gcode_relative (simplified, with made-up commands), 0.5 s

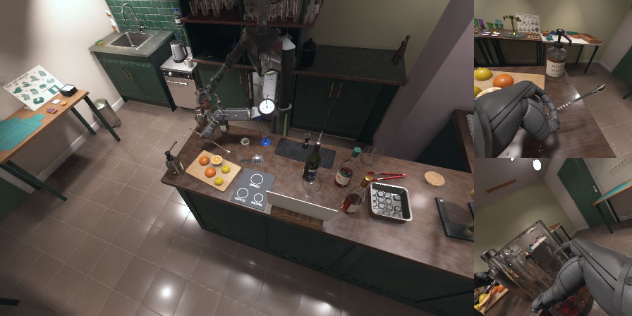R 522 -15 110, 10 98 -18, 100 -9 3, 81, tips 12 -9 103, 16 91 103, 2 90 106, -12 89 103, -23 88 85. L 606 352 114, 52 -48 -71, -52 -83 18, 0, tips 15 -34 90, 16 -46 92, 5 -37 53, -9 -37 47, -19 -35 43. Base. Camera 537 1416 1141, -8 -61 -79, -96 26 -10

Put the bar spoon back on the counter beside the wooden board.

T1 G91 G1 X0.2 Y-0.3 Z-0.1 A0.0 B0.0 C0.0 S71.8
T2 G91 G1 X-1.1 Y0.9 Z-54.4 A9.2 B10.6 C2.1 S0.6
